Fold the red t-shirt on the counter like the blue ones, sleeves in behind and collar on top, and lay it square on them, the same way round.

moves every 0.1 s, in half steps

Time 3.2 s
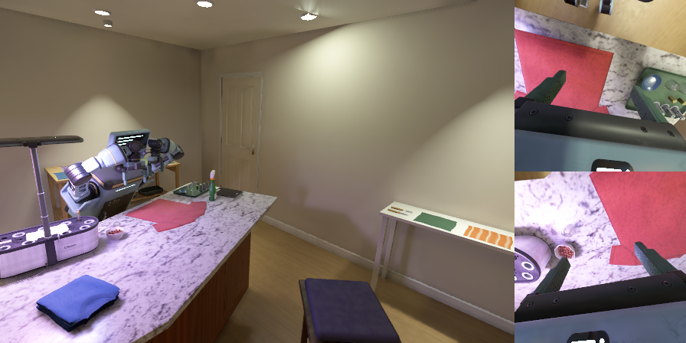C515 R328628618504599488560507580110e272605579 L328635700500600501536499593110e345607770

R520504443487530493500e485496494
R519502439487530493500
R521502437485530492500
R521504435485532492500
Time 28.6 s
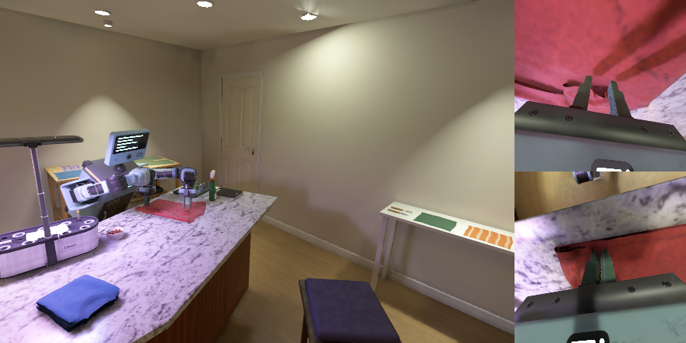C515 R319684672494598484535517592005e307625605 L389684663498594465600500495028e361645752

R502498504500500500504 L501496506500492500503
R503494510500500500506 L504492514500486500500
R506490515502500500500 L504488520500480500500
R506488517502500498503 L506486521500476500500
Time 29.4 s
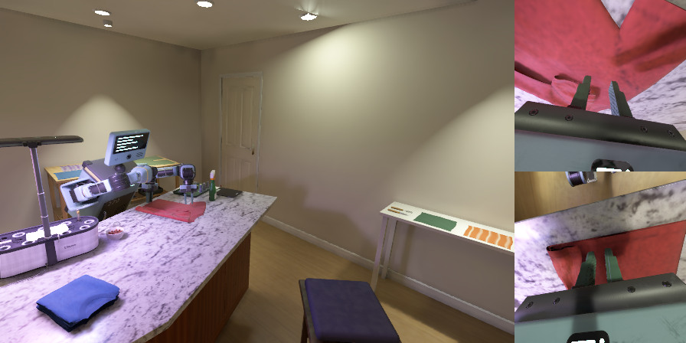C515 R321680679495599487534514593020e308624610 L392679671510594467595500530031e360642760

R508494521 L507490525500468500500
R506494521502500500503 L507490525500468500500
R506496521504498500500 L509496523500468502500
R506498521504500500503 L510498521500468502500
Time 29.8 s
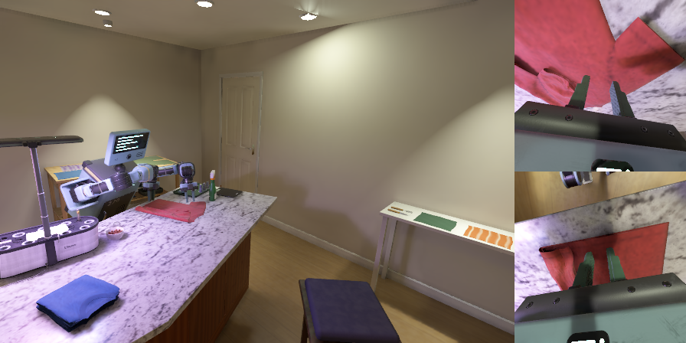C515 R323679684496599489535512593026e309624614 L394677676518594470585501553035e359639765

R506500521504500498500 L510498521500468500500
R506500521504500498503e502496516 L511496523500466500500
R506500521e502496518 L511496523500464500500
R506498521504500500503e502496518 L510498521500464500503
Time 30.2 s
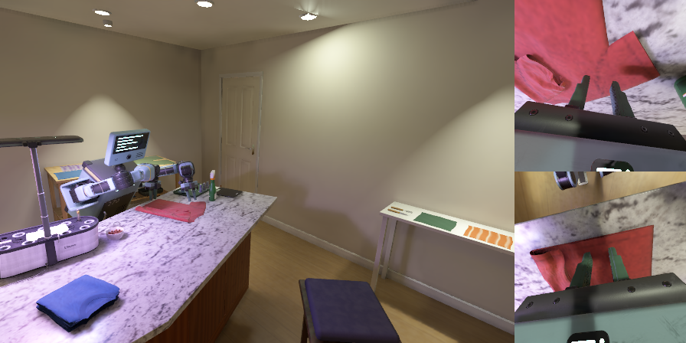C515 R324679689497600491535509593032e310624618 L396676681525594476568501573035e359638767

R506498521e504502514 L510500521500464500500
R506500521504500498500e504502516 L513498523500464500500
R506500521504500498500 L512498521500464500500
R506500519504500500505 L512498519500464500500e498484496
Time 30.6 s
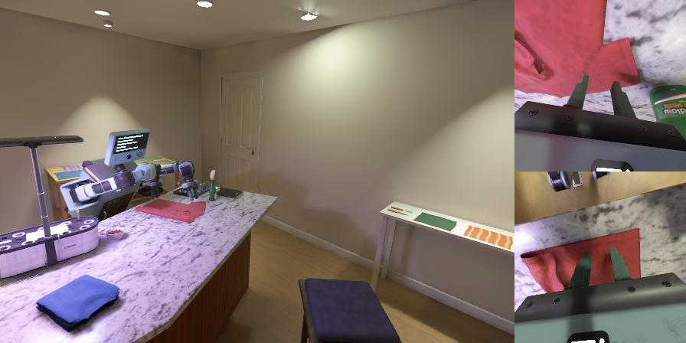C515 R326679694498600494535506593037e310624621 L399676686531594484545501589038e358636768

R506500519 L510500519500466500500
R506500517502500498500 L510498517500470500500
R503500512e506518503 L505500511500482500500
Re510530499
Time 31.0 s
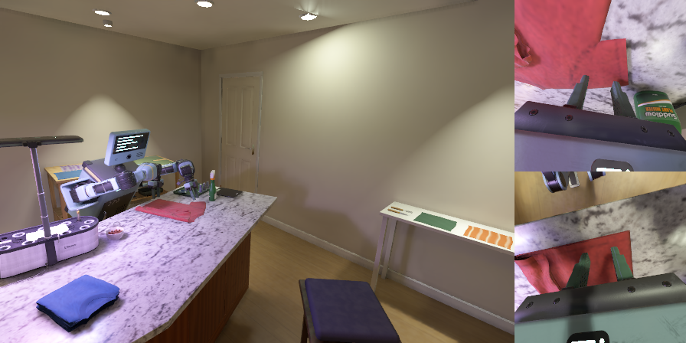C515 R327679697499600495535505594037e312625624 L400676689533594490528501596038e358634767

Re512536501
R500500502502500500503 L502500504500494500500
R503500510 L507502509500484500500
R504502514502500500500 L509502513500476500500
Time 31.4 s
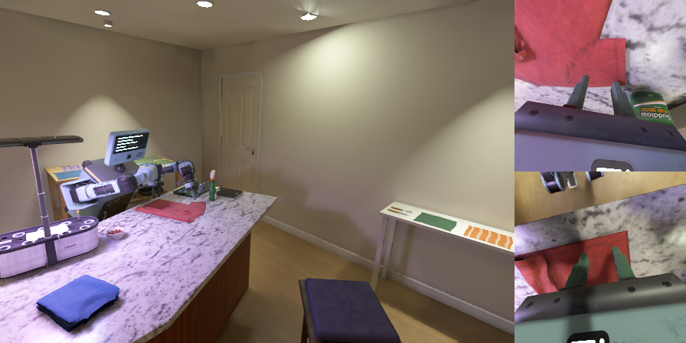C515 R327679698499600497535504594040e313630624 L402676690534594492520501598038e358634767

R504504516 L511504513500476500500
R504506514502500500500 L511508513500476500500
R504508514 L511512513500476500500
R503510512502500498500 L511514511500476500500
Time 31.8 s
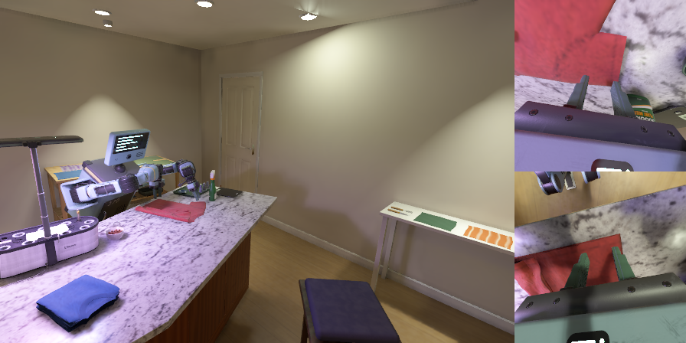C515 R328680701499600498535503594040e314631626 L404678693535594498504501600038e358635766

R503512512502500498500 L511518511500478500500
R503514512502500500500 L511518509500480500500
R503514510502500500500 L511518509500482500500
R503512508e504518504 L509516507500486500500
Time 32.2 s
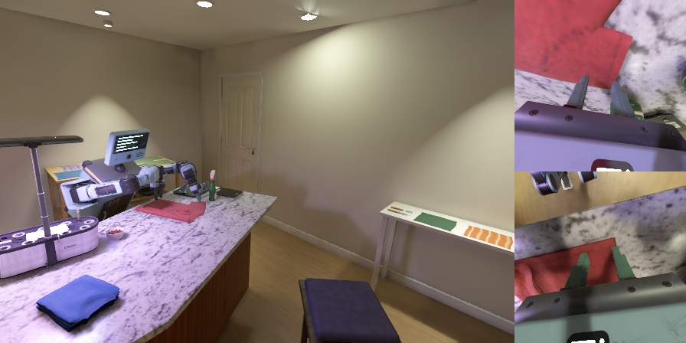C515 R329683703500600499535501594040e314633628 L407682695535594504486501599038e359636765

R501510506502500500500e504522504 L507514505500490500500e502498496
R500506504e504518502 L504510504500492500500
L502504502
hold
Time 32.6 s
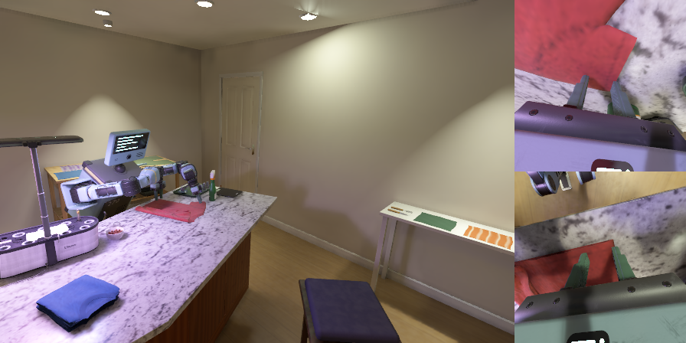C515 R329684704500600500535500594040e315636628 L407684696534594506482501598038e359636764

hold
R500506500 L500504500
R500510500 L500508500
R500510500 L500510500
R500508500 L500510500
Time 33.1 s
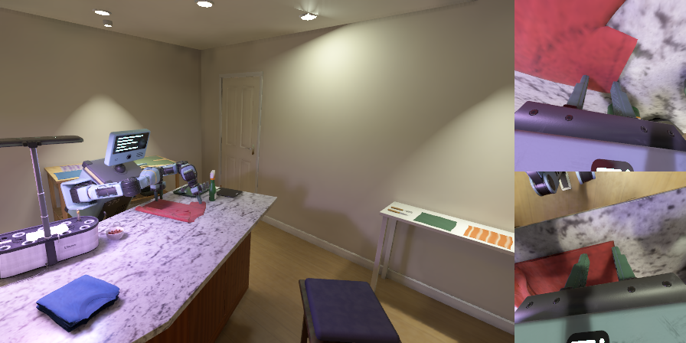C515 R329686704500600500535500594040e315637628 L407685696534594506482501598038e359637764

R500508500 L500508500
R500506500 L500506500
hold
hold
R500504498 L502504498
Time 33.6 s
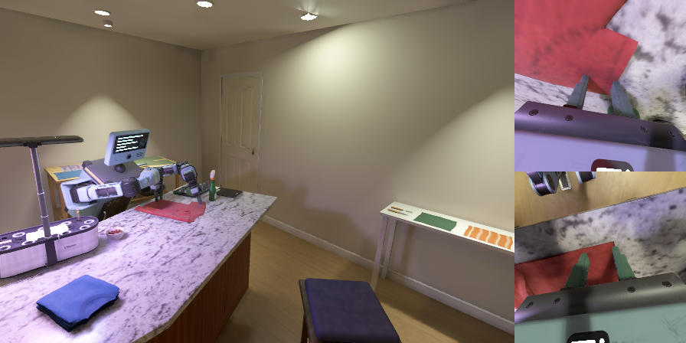C515 R329687704500600500535500594040e315638628 L407686696534594506482501598038e359638764

R500504496500500500494 L502504496500500502496
R497504494 L501504494
R497504492500500500490 L501504492500500500494
R499504494 L501504492
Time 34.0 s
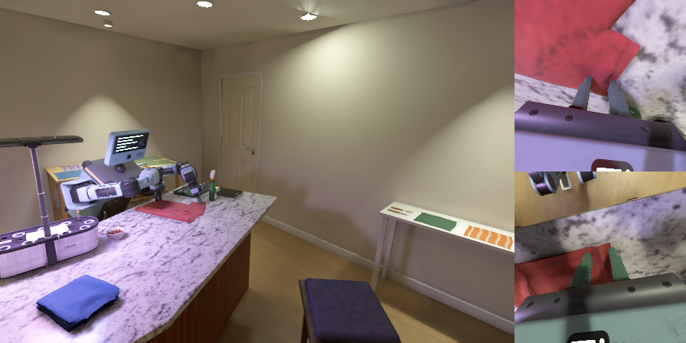C515 R328687703500600500535500594029e315637627 L408686694534594506482500598029e359638763

R499504494500500500495 L501504494500500500495
R499504494 L501504494
R499504494500500500496 L503504494500500500495
R497504492 L503504494
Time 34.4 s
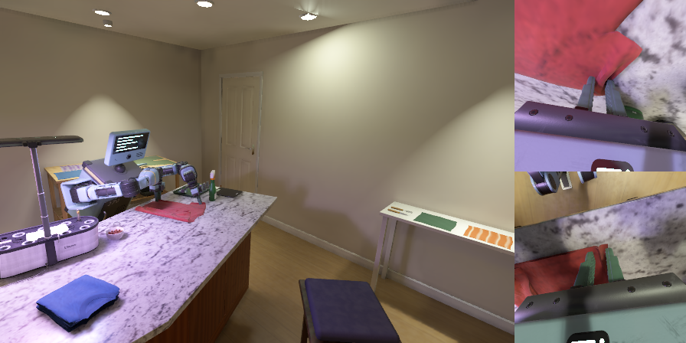C515 R328686702500600500535500594019e315637626 L408686693534594506482500598019e359638762

R497504492500500500494 L501504494500500500495
R499504494 L501504492
R499504494500500500495 L501504492500500500495
R499504492 L501504494
